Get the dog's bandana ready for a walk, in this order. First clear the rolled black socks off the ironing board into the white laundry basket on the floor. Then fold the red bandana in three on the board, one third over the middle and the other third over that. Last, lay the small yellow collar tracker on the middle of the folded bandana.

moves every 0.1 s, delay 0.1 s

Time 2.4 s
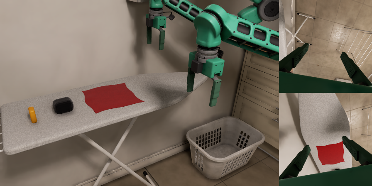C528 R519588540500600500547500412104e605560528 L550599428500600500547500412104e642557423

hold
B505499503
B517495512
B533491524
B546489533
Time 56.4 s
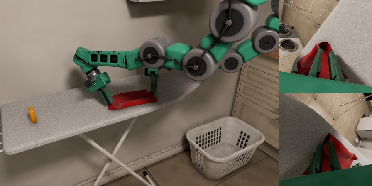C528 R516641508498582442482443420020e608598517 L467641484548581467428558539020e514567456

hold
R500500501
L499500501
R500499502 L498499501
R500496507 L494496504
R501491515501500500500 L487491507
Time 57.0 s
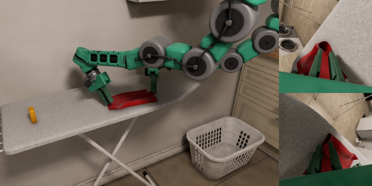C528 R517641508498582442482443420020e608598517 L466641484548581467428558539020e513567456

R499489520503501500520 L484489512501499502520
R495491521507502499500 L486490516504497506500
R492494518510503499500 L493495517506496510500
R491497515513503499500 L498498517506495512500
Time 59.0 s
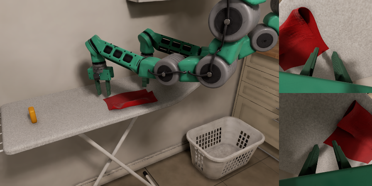C528 R507641531497600492469491405040e600592516 L456641505509600497406509532040e527583451

R500513496 L501513495
R500513496 L503513496
R499511497 L503511498
R499509497 L503509499
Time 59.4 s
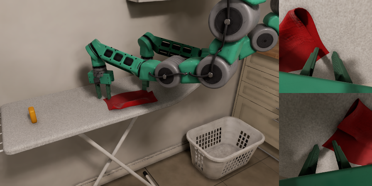C528 R507646529497600492469491405040e601593515 L457646503509600497406509532040e528585450

R498505497 L504505499
R499502497 L507502498
R499502495 L510502498
R500502494 L510502497
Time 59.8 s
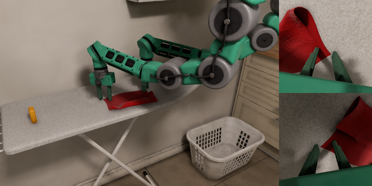C528 R506646529497600492469492405040e601593515 L459646503508600497406508532040e530586449

R500502494
R500502494 L504501498499500498500
R500501495498499500500 L503499498499500496500
R500499496496499501500 L503497498498500494500
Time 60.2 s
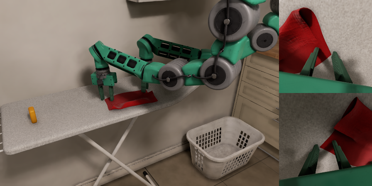C528 R506646527497600492469491405040e600593514 L460646502510599497406510532040e531586449

R500497497494500501500 L503495498498500493500
R500495497493501502500 L502494499498500493500
R499493498491500503500 L502493500498500492500
R499492498489500503500 L503494500497500492500
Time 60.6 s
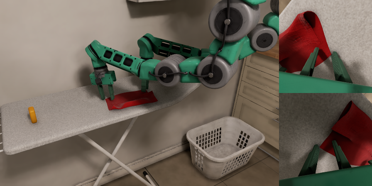C528 R506645526495598483469482406040e601593516 L461644502519598494407520531040e527582451

R499492498488500504500 L503494499497500491500
R499492497487500504500 L503494499497500490500
R499493497487500504500 L503493498497500490500
R499494497488500503500 L504493499497500491500
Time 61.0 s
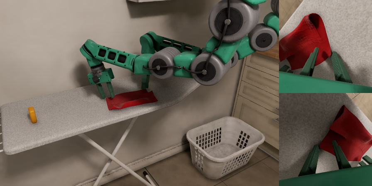C528 R506642525490594467471466411040e602593519 L463642501531595490410532530040e521575454

R499495498491500503500 L504494499498500492500
R500498498494500502500 L504495499498500493500
R499500498 L503496498498500494500
R499502498 L502497499
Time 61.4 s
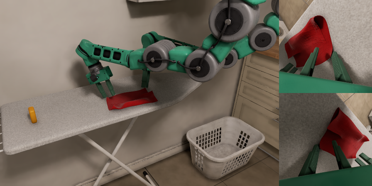C528 R505641524487590459472457414040e603594520 L464640501540591487414542529040e517570456

R499503498 L502500499499500498500
R500504498 L503502499
R500504499 L503504499
R500503500 L502504500
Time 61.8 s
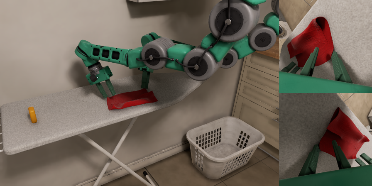C528 R505642523487590459472457414040e603594520 L465640500541590486415544529040e516569457

R500503501 L502504500
R501502502 L502504500
R501501503 L502504499
R501500503 L501504499
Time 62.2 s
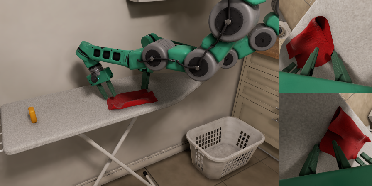C528 R505643524487590459472457414040e603594520 L466642500541590486415544529040e517570456

hold
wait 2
R500500500500500500491 L500500501500500500491
hold
L500501500
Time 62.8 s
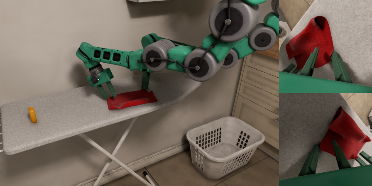C528 R505643524487590459472457414040e603594520 L466642500541590486415544529040e517571456

hold
hold
hold
R500500501
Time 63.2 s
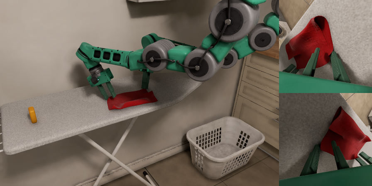C528 R505643524487590459472457414031e603594520 L466643500541590486415544529031e517571456

hold
R500501501500500500491 L500501500500500500491
R501502502 L499502501
R501504503500500500487 L497503501500500500487
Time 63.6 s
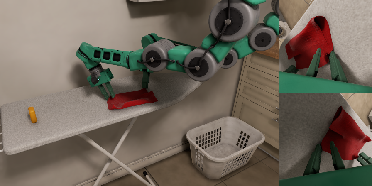C528 R505643525487590459472457414022e603594521 L466643500541590486415544529022e517571456

R502504504 L496504502
R501505504500500500483 L495504501501500500483
R501504504 L496504501
R501505504 L496505501
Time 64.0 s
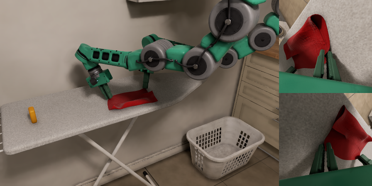C528 R506645526487590459472457414002e603594521 L464644501542590487415544529002e515571457

R502505505 L495505502
R502505505 L495505502
R502505505
L499504500
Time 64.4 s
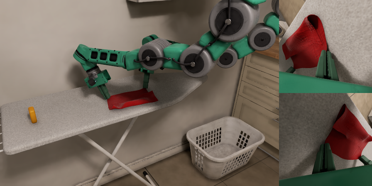C528 R506645527487590458472456415002e603594522 L462645501542590487415544529002e513570458

R502505503
hold
hold
R502499500502497501500 L498498498501503501500
R503493497503494503500 L496493496503505500500
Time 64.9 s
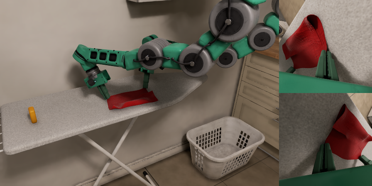C528 R506645527486590458473456415002e603594522 L462645501542590487416544530002e513570458

R503489495503492505500 L495490495506507500500
R503488494503492506500 L495488495507508499500
R503489495503492507500 L496488495507509499500
R504490496503491507500 L498489496507509498500
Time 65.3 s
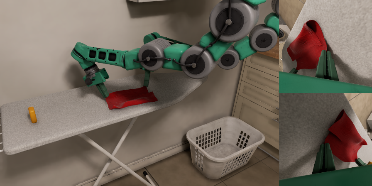C528 R507641525483590460485458411002e606596520 L461641500543590491420542542002e513570456

R504491497502491507500 L500490496507509498500
R504491496503491507500 L500490496508509498500
R503491496503491507500 L500491496508509499500
R503491495504491508500 L500491496508509499500
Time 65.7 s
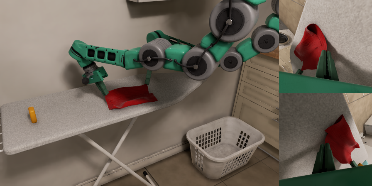C528 R508638524479590461498460409002e608597519 L461638499544589494426540554002e514569455

R503492496504491508500 L501491495508508499500
R504491496504491508500 L501490495509508499500
R504491495505492507500 L502490495509508500500e507505491
R504492494505492507500 L502491494509508500500e507506491
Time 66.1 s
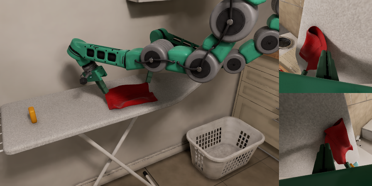C528 R509634522474589463514466407002e613600517 L462634497545589500433534567002e516570451

R503492494506492507500 L503491494509508501500
R503492494506492507500 L503491493510508501500
R503492494506492507500e506503495 L503491494510508501500e508498490
R504492493506493507500e510507495 L503493493509508501500
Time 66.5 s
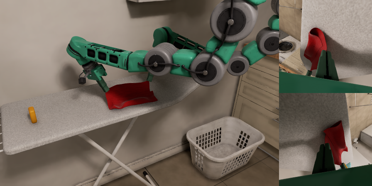C528 R510631520469589467526475407002e616602515 L463631495545589507441524577002e519572448

R503492493506493507500e510506495 L503493493508507501500
R504494494506494505500e509506495 L503494494507506502500
R502496496504496503500e505502497 L503495496505504501500
R501499499e503501499
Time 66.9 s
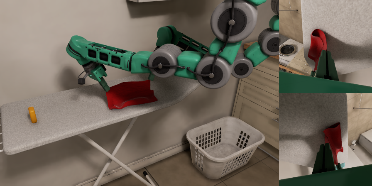C528 R511629517465589471535484408002e619604513 L464629493544589512447515583002e522572445

Re501500500
L499500500
hold
R500500500502499501500 L500500499502501501500
R500500499505498503500 L501500498505502503500e509504493
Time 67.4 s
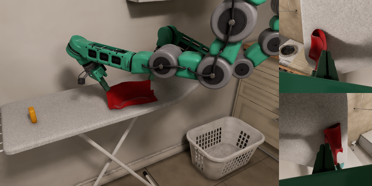C528 R511629517465589471535484408002e620604513 L464628493544589512447515583002e522572444

R501500498508497504500 L502500496508502505500
R502500497510497504500 L502500495510502506500
R502500499511497505500 L502500496510503506500
R501499499511497505500 L501499497510503506500
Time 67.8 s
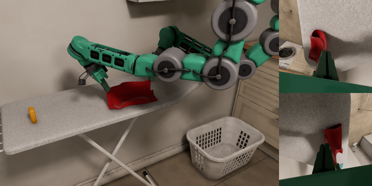C528 R511629517461590479539495408002e623605510 L465628492539590520449503586002e527577440

R501500499511497505500 L501500497510503506500
R501500498511497504500 L502500496510503506500
R502501497511497504500 L502501496509503507500
R502500498511497504500 L502501496509503507500
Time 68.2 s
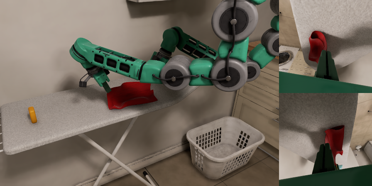C528 R512629516457590490543511410002e627606508 L466628490533589530453488587002e533582436

R502501498511497504500 L501501497509503507500
R501501498511497503500 L501501497509504507500
R502502498511497503500 L501501497509504508500
R501502498511497503500 L501502497509504508500
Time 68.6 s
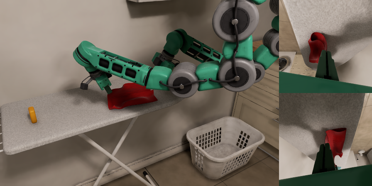C528 R512629515453588501546526415002e631607506 L466629489527588540459473587002e539587433

R502502498511496503500 L501502497508503508500
R502503497511496502500 L501503497508504507500
R502502498511496503500 L501502497508504508500
R502503497511496502500 L501503497508504508500
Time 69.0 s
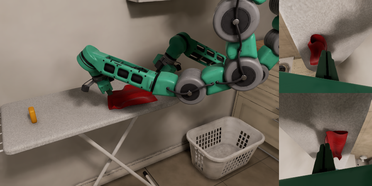C528 R513630514449585511549539422002e634608505 L467629488520585548466460585002e544591430

R502503497511496502500 L501503497508504508500
R502503497511496502500 L501503497508504507500
R502503498510495502500 L501503497507505507500
R502504498510495502500 L501503497507505507500
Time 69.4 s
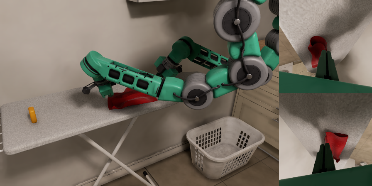C528 R513631513446582520551551431002e638609504 L467631487515582556476448582002e549594428

R502504498510495502500 L502504497507505507500
R502505497510495501500 L501504497507505507500
R502505496509494501500 L502504496506506507500
R501505497509494501500 L502505497506506507500
